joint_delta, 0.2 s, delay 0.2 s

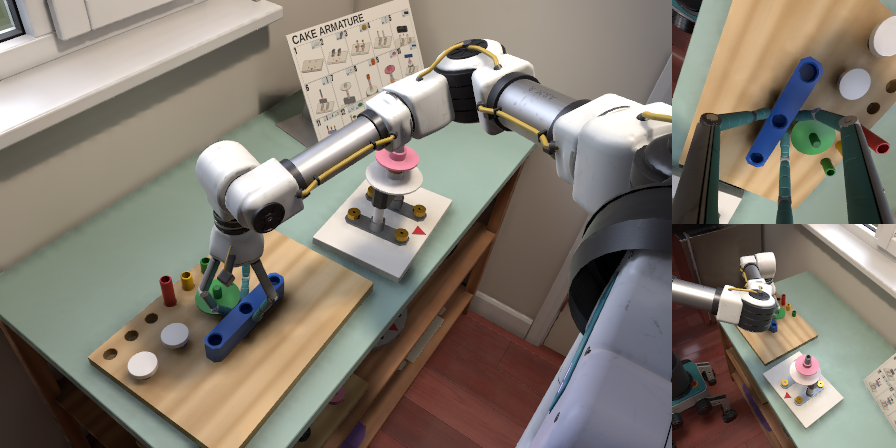R joints 75 41 -100 109 72 -76 69, 524 -142 58, 0 0 -100, 100 5 0, 35, tips 0 -29 199, 18 12 198, -18 12 198. Torso joints 427. Base. Camera 86 277 830, 39 -62 -69, -81 -58 7

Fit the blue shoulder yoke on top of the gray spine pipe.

R563575525554565457461485t500512497i498491499m502490498
